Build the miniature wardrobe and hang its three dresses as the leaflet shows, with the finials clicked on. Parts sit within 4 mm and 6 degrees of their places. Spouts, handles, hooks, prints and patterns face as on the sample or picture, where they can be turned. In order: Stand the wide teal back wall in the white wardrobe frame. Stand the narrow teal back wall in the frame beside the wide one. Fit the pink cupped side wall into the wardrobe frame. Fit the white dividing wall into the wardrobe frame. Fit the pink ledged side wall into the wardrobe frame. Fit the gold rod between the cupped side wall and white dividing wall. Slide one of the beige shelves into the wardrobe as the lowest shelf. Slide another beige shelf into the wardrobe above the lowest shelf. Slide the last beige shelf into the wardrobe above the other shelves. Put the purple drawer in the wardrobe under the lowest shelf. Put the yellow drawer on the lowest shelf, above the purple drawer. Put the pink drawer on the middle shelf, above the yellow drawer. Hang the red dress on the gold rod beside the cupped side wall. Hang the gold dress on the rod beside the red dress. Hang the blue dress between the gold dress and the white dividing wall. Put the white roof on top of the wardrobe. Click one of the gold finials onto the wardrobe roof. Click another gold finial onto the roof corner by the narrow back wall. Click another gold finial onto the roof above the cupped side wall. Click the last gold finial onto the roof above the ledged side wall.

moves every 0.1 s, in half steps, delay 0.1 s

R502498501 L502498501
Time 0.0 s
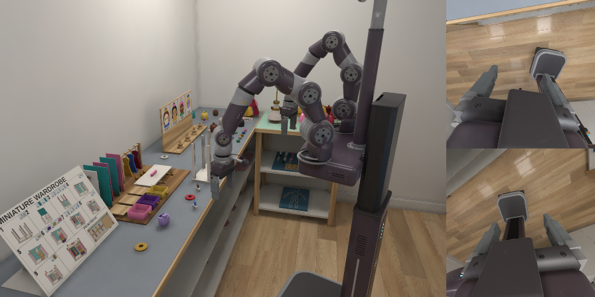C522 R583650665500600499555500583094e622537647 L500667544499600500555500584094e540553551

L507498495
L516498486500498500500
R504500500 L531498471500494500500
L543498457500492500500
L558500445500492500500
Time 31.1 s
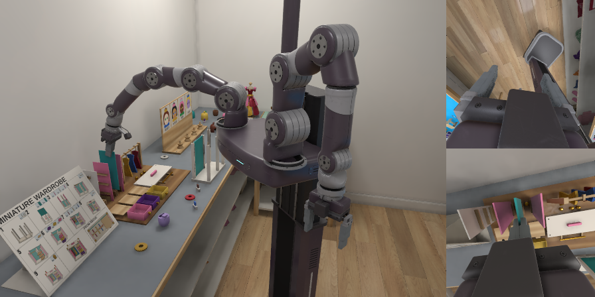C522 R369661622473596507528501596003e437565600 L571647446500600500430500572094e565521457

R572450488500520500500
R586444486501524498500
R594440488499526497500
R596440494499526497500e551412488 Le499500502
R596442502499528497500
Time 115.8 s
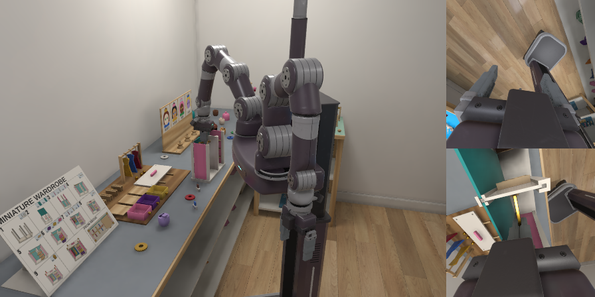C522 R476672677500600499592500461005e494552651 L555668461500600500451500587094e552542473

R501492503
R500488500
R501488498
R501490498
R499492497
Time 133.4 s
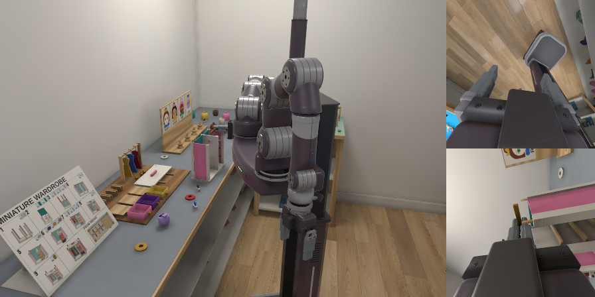C522 R488658707403500525500600498007e542590678 L555668461500600500451500587094e552542473

hold
R498498499502500501500
hold
hold
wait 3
R496508495
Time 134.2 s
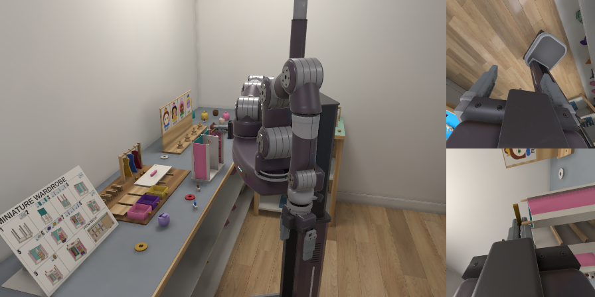C522 R488658707403500525499600499007e542590678 L555668461500600500451500587094e552542473

R492516494501498503500
R494518495
R496514495
R497510496
R498506499
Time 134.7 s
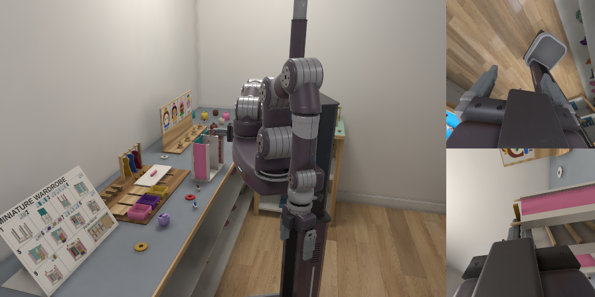C522 R486662706403498525498600499007e542595679 L555668462500600500451500587094e552542473

hold
hold
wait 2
R499500497500500500513
hold
hold
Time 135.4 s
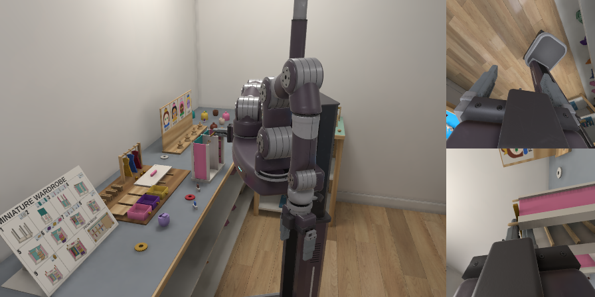C522 R487663706403498525498600499020e542596679 L555668461500600500451500587094e552542473

hold
R505498496
R517498493
R527498491
R530496491501502498500
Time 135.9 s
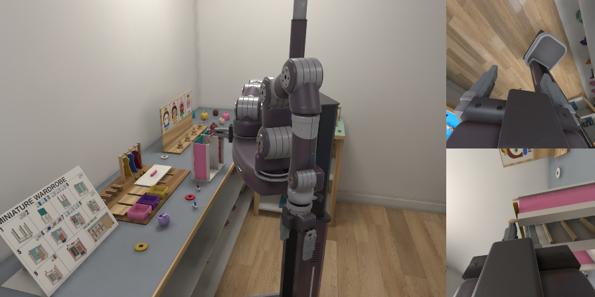C522 R489663706403498525498600499020e543596679 L555668461500600500451500587094e552542473

R523494491501506494500
R511488492500510487500
R505482496500516482500
R505478496502520479500
R503478495503522477500
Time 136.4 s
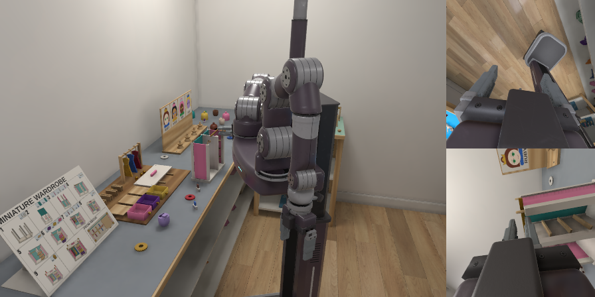C522 R494660704407509535509600499020e547588677 L555668461500600500451500587094e552542473

R503482495500520478500
R498486495501516480500
R494490495501516480500
R490492493501520480500
R487492491501522476500
